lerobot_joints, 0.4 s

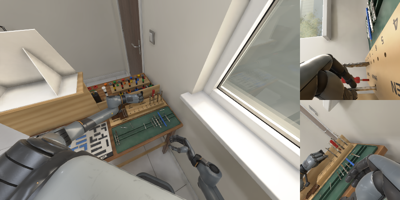R joints -22 30 -31 99 -59 29 155, 364 -19 57, -9 98 -17, 99 6 -16, 30, tips 17 23 123, 26 70 125, 6 70 124, -15 70 121. L joints 6 49 -28 76 -22 39 5, 612 280 89, 87 -19 -45, 4 94 -33, 0, tips 17 -37 123, 24 -56 125, 6 -45 66, -13 -42 58. Torso joints 696. Base. Head 20 48. Camera 124 27 665, 63 23 -74, 34 -94 0
{"right_j1.pos": -22.0, "right_j2.pos": 29.5, "right_j3.pos": -31.3, "right_j4.pos": 99.2, "right_j5.pos": -59.2, "right_j6.pos": 29.5, "right_j7.pos": 155.0, "right_grip.pos": 32, "right_thumb_x.pos": 17.0, "right_thumb_y.pos": 23.4, "right_thumb_z.pos": 123.5, "right_index_x.pos": 25.6, "right_index_y.pos": 70.1, "right_index_z.pos": 124.6, "right_middle_x.pos": 5.6, "right_middle_y.pos": 70.3, "right_middle_z.pos": 124.5, "right_ring_x.pos": -14.7, "right_ring_y.pos": 70.1, "right_ring_z.pos": 121.2, "left_j1.pos": 6.2, "left_j2.pos": 49.3, "left_j3.pos": -28.2, "left_j4.pos": 76.2, "left_j5.pos": -21.8, "left_j6.pos": 38.9, "left_j7.pos": 4.7, "left_grip.pos": 0, "left_thumb_x.pos": 16.8, "left_thumb_y.pos": -37.2, "left_thumb_z.pos": 123.3, "left_index_x.pos": 24.3, "left_index_y.pos": -55.9, "left_index_z.pos": 124.8, "left_middle_x.pos": 5.6, "left_middle_y.pos": -44.7, "left_middle_z.pos": 65.5, "left_ring_x.pos": -13.5, "left_ring_y.pos": -42.5, "left_ring_z.pos": 58.4, "t1.pos": 695.6, "forward.pos": 0.0, "left.pos": 0.0, "turn_left.pos": 0.0, "pan.pos": 20.2, "tilt.pos": 48.0}

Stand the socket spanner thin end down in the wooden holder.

{"right_j1.pos": -22.0, "right_j2.pos": 29.5, "right_j3.pos": -31.2, "right_j4.pos": 99.2, "right_j5.pos": -59.2, "right_j6.pos": 29.5, "right_j7.pos": 155.0, "right_grip.pos": 32, "right_thumb_x.pos": 17.1, "right_thumb_y.pos": 23.0, "right_thumb_z.pos": 123.8, "right_index_x.pos": 25.6, "right_index_y.pos": 69.7, "right_index_z.pos": 124.7, "right_middle_x.pos": 5.6, "right_middle_y.pos": 69.9, "right_middle_z.pos": 124.6, "right_ring_x.pos": -14.8, "right_ring_y.pos": 70.4, "right_ring_z.pos": 121.2, "left_j1.pos": 5.5, "left_j2.pos": 48.0, "left_j3.pos": -27.5, "left_j4.pos": 75.4, "left_j5.pos": -21.6, "left_j6.pos": 39.8, "left_j7.pos": 2.5, "left_grip.pos": 0, "left_thumb_x.pos": 18.4, "left_thumb_y.pos": -43.2, "left_thumb_z.pos": 121.5, "left_index_x.pos": 24.3, "left_index_y.pos": -49.6, "left_index_z.pos": 122.7, "left_middle_x.pos": 5.6, "left_middle_y.pos": -44.7, "left_middle_z.pos": 64.8, "left_ring_x.pos": -13.5, "left_ring_y.pos": -42.4, "left_ring_z.pos": 58.5, "t1.pos": 695.6, "forward.pos": 0.0, "left.pos": 0.0, "turn_left.pos": 0.0, "pan.pos": 20.2, "tilt.pos": 48.0}
